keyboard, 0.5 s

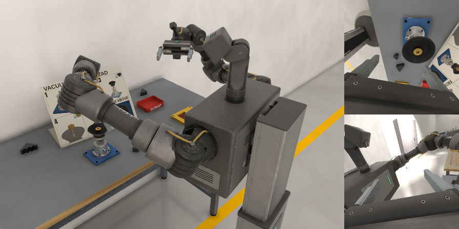R 8 504 1231, -15 7 -99, -99 2 15, 110. L -287 773 1176, 27 95 13, -53 4 85, 110. Base. Camera 968, 0 53 85, 100 0 0

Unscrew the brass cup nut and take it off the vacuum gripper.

L> a24 r3 w19 k4 e10 j12
